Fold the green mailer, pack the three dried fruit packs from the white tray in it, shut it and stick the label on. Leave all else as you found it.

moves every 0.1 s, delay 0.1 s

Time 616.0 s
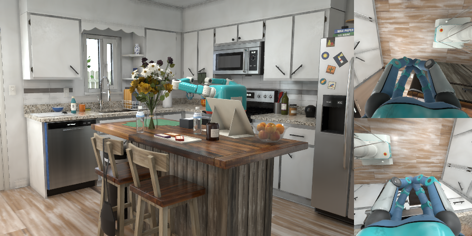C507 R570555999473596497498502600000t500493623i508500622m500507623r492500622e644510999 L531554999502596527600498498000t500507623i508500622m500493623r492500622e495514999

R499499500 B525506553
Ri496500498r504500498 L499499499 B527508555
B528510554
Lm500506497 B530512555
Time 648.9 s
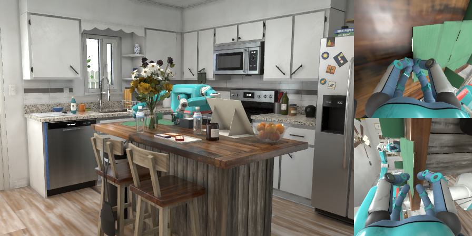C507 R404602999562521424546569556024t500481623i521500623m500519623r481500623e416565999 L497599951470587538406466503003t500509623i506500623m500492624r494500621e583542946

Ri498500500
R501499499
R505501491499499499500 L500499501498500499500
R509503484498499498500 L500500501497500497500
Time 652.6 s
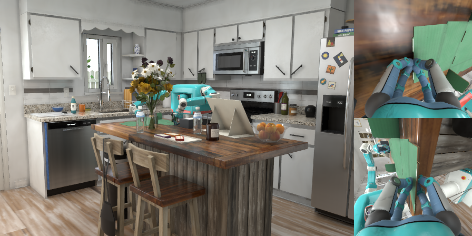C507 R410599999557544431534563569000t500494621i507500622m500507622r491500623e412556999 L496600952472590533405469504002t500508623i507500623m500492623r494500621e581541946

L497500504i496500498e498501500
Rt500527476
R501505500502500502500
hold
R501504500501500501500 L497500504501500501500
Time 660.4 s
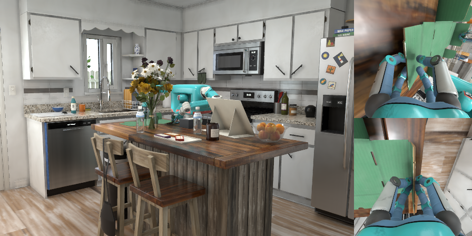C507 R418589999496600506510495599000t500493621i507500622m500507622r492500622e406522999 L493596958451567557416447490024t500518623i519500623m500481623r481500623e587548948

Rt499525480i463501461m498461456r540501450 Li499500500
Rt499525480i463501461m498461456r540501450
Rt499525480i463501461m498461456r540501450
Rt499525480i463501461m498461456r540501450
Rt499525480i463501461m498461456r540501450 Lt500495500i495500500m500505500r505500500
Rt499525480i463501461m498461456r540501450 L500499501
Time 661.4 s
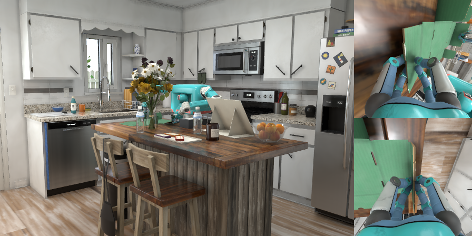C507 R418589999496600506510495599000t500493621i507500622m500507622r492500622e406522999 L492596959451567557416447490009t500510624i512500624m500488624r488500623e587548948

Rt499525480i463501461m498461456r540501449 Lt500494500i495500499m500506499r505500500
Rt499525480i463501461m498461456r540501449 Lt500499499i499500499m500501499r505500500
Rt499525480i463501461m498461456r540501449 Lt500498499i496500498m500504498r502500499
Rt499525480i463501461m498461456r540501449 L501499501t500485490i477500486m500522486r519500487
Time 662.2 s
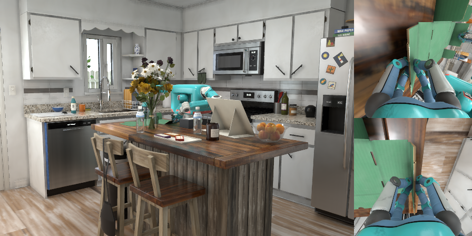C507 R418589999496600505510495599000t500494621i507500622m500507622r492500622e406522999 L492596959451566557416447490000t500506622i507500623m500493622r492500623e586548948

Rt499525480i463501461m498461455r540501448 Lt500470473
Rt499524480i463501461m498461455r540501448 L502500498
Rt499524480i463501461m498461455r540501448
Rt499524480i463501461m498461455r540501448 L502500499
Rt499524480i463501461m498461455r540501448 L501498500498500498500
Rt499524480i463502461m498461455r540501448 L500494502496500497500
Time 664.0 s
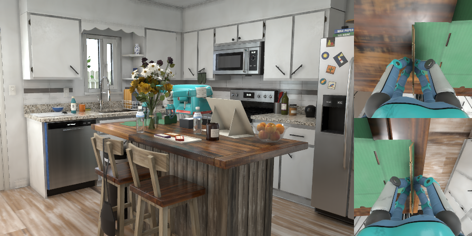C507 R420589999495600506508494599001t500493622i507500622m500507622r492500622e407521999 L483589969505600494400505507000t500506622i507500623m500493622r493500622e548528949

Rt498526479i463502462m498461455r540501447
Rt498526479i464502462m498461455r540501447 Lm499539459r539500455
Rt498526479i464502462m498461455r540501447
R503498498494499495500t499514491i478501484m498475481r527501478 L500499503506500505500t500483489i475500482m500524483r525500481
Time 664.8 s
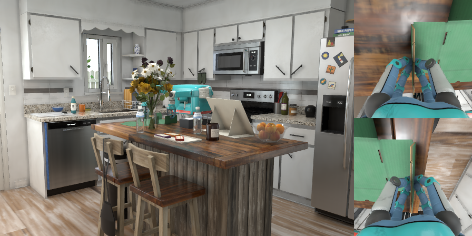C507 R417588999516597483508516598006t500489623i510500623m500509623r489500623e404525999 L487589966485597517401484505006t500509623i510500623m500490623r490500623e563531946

R487499518480500482500t500492500i509500500m500510500r492500500 L515498484521500518500t500508499i508500499m500492499r492500499
R486498518482500484500t500487500i514500500m500515500r487500500 L515496483519500516500t500518499i518500499m500482499r482500499
R486495518484500487500t500490500m500513500 L515494482516500514500t500525500i525500500m500474500r475500500
R488492515488500490500t500495500i507500500m500507500r493500500 L513492484511500510500t500527501i528500501m500472501r472500501
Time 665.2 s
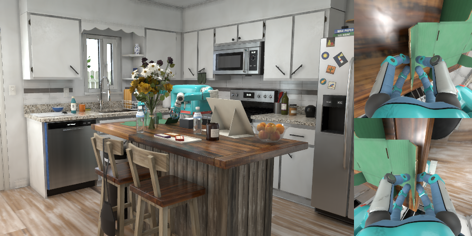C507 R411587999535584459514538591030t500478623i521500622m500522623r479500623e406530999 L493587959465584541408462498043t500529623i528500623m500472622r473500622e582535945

R491489511493500494500i502500501 L510490489506500506500t500527501i528500501m500472501r471500501
R496487506499504496500m500500501 L506484495504495499500t500519500i521500500m500479500r479500500
R500483502505510497500 L502475501504485490500m500487500
R505480499509514497500 L499472512503478484500r494500500
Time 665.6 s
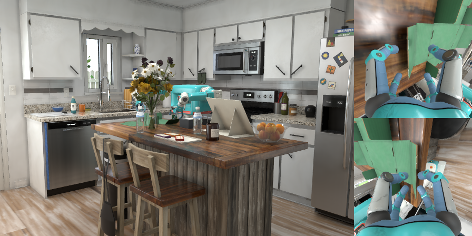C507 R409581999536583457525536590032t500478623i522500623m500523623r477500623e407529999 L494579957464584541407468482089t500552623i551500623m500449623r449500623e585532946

R509481498511515497500 L498477525500474483500
R513484498511516498500 L498483535499473483500
R518487497511517499500 L498485539498472483500
R521489496510518499500 L494488538499471484500
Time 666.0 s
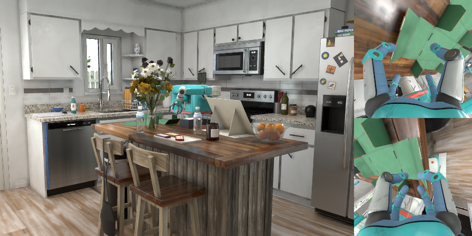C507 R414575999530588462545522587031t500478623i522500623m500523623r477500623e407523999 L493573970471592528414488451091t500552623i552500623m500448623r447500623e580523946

R523490495510518500500e499484488 L487490535501470487500
R524491494510518500500e499483485 L481493529503470490500
R525492494510518500500 L475495524504469493500
R525494496510518500500 L471498521505468494500
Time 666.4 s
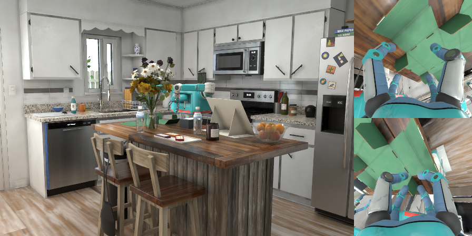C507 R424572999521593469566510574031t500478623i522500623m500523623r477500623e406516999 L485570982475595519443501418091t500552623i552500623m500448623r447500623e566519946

R524495496509518501500 L469497520506468495500
R523497496508519502500 L470497519506468496500
R523499496507519502500 L470497519505468496500
R523500497506520502500 L470497520505468495500
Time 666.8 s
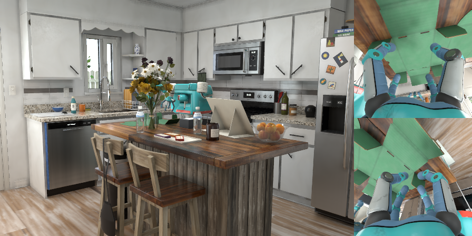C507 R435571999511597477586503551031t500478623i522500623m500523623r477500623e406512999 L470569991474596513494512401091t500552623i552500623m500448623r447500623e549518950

R522501498506520502500 L469499521505468495500
R522501497506519502500 L469504521505470496500
R522502497506519502500 L470513522504473497500
R521502497506520503500 L473521522503480498500
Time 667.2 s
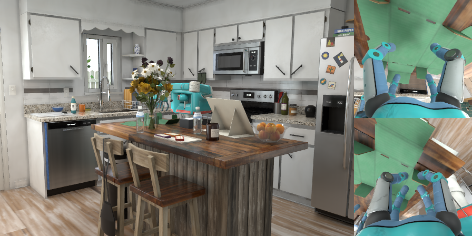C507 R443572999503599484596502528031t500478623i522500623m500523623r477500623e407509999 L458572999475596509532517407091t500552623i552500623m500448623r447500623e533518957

R521502498506520503500 L480527520502489499500
R522502497506519503500 L485530517
R522502496505519502500e510491469 L488532515500499500500
R517501498504515502500e509492476 L491525511
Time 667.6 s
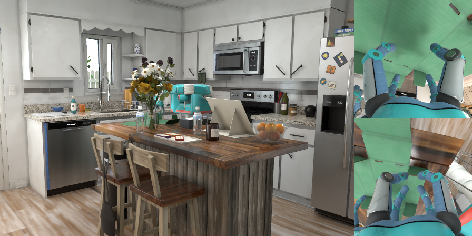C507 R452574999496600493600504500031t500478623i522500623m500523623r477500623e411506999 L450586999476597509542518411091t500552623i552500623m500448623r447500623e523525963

R508500500502508501500 L496512506
L500501502
hold
hold
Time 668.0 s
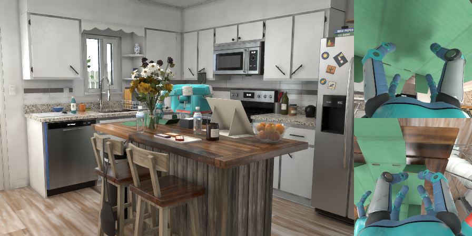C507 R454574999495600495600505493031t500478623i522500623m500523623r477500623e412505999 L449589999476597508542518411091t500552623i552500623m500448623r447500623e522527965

hold
R502508502 L501505501
R503517504 L501513502
R503521504 L501517502500501500500
R503520503 L500516501
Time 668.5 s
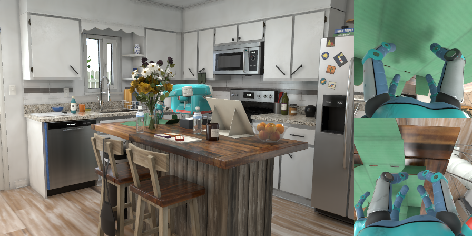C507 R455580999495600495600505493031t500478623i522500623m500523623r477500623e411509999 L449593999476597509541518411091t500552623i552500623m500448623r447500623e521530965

R503518503500501500500 L500512501
R502514502 L501509501
R501512501 L501507501
R500510501 L501508500
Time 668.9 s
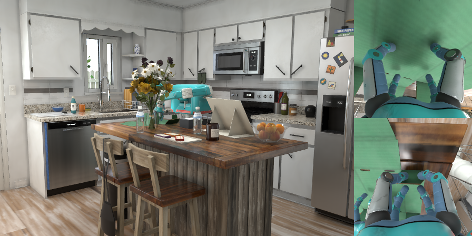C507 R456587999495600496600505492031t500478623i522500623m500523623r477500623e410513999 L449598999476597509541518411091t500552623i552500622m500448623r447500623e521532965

R500506500
L501508500
Li501500502
Lt500501501
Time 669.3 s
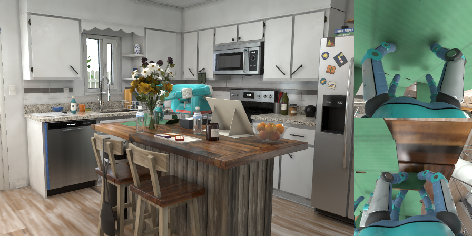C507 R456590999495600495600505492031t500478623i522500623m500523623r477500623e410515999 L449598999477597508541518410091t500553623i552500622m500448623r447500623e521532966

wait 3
R499498499
hold
R499499500
hold
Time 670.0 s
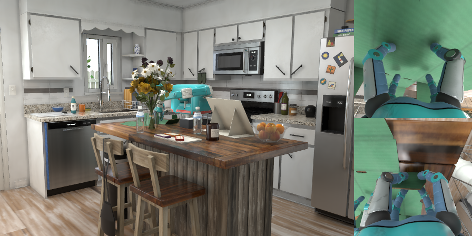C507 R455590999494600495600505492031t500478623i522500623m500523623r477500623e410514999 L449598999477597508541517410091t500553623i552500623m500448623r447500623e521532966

Li502500501
Rt500504501i495500500m500494500r504500501 L501509500
L501510500
Rt500504500i494500499r504500500 L501511500
Rt500506500i494500500m500494500r506500500
Rt500506500i495500500m500494500r506500500 Li503500501
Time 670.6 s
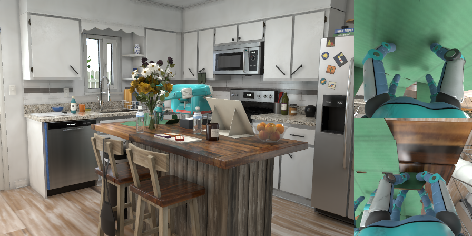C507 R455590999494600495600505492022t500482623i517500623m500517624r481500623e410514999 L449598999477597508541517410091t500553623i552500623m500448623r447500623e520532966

Ri495500500m500494500
Rt500506500i494500500m500494500r506500500
Rt500506500i494500500m500494500r506500500
Rt500506500i494500500m500493500r506500500
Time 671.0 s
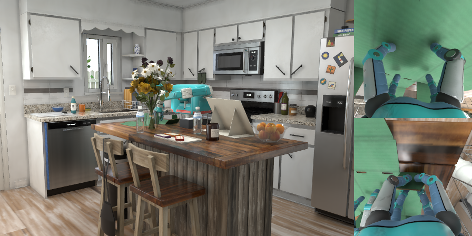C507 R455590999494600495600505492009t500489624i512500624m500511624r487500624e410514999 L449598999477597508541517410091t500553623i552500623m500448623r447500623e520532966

Rt500503499i494500499m500498499r506500499
R499498499t500503499i497500499m500496498r503500499
R497497497t500507496i491500495m500489494r509500495 Li504500501
R496495496t500511494i486500491m500483490r514500491
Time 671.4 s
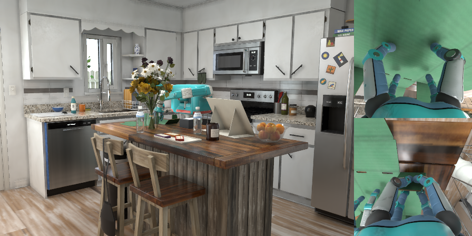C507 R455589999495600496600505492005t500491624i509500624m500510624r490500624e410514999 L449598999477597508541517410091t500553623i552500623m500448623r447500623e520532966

R495494495t500513492i482500489m500480488r517500489
R493494494i483500489
R490493491m500482489
R488492489i484500490
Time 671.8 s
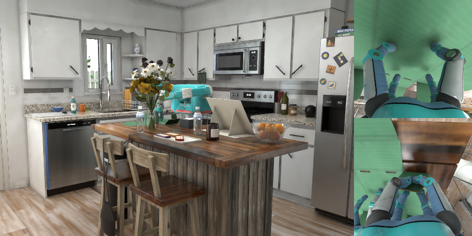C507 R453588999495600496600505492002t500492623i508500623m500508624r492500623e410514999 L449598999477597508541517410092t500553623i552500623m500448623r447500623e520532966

R488493488 L502511500i505500501
R488495488 Li506500501
R487496488 Li507500501
R486499487 Lt500499500i508500501
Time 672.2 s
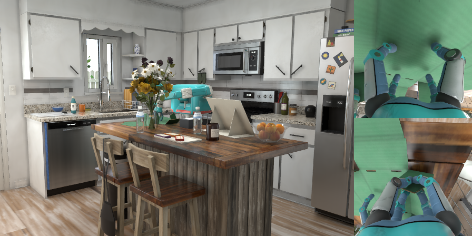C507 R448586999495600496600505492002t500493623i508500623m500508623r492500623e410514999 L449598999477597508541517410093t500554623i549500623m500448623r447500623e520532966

R486501487 Li509500501
R487504487 Li510500501
R488506488 Li511500500
R488509489e502503494 Lt500498500i512500500
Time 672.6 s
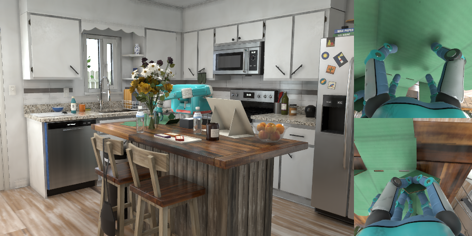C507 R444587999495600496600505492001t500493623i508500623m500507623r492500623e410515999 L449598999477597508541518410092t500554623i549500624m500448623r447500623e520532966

R489511489m500484491 Li513500500
R490513490 Li514500500
R491515492 Li515500499
R494514495 Li516500499
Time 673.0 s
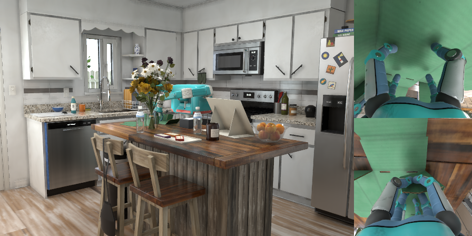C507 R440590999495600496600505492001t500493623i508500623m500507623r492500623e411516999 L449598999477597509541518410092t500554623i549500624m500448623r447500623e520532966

R498510498 Lt500498501
R500507500 Li517500499
Lt500498501i518500498
hold
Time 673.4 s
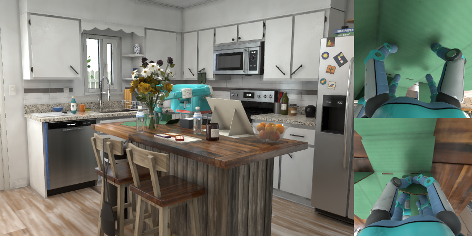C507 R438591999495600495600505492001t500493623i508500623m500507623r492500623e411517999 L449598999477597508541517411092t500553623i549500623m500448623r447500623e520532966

R501505501t500506497i491500496m500492496r508500496 Li519500498
R501504503t500501500i499500500m500499500r501500500 Li520500498
R502501505t500498500i502500500m500501500r499500500 Lt500497501
R505496508t500497500i503500500m500503500r497500500 Lt500497500i521500497
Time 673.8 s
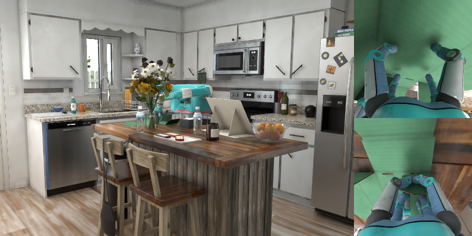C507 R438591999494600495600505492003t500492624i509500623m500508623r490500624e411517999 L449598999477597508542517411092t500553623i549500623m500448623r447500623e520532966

R509493509t500496499i504500499m500504499r496500499 Li522500497
R511492509t500492500i508500500m500509500r492500500
R509485507t500486500i514500500m500514500r487500500 Li522500497
R505475504t500490500i511500500m500511500r490500500 Li523500497
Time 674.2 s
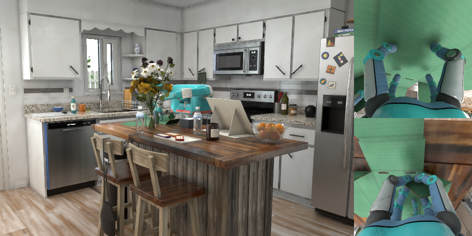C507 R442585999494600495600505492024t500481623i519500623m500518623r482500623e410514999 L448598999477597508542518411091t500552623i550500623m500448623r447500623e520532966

R501467501i506500500m500507500r494500500
R499463499 Li524500496
R491469492500500501500
R479481482499500502500 Lt500499501
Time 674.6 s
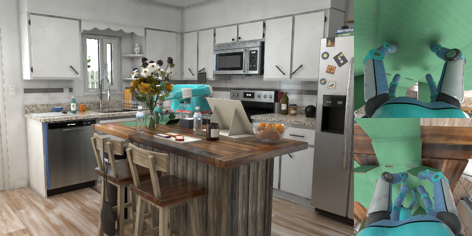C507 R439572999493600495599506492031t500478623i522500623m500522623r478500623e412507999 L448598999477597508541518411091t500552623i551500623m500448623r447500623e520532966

R469492474498500502500 Li524500496
R465500470497500503500 Li524500496
R464504470497500504500
R465504470497500503500
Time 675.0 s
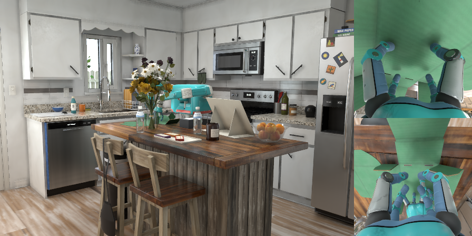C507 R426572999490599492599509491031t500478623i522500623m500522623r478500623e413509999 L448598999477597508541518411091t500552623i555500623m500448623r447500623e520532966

R464504469497500503500 Li520500496
R464504469497500504500 Li520500497
R473502477 Li519500497
R487500489499500502500 Li517500497
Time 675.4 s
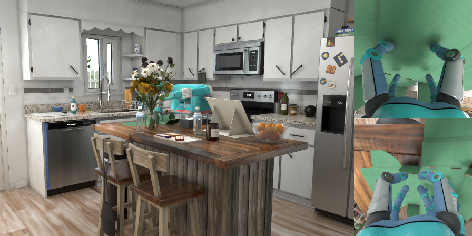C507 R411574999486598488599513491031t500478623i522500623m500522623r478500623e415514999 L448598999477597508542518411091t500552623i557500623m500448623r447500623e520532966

Lt500499500i516500498
Lt500501500i515500498
hold
Li514500498
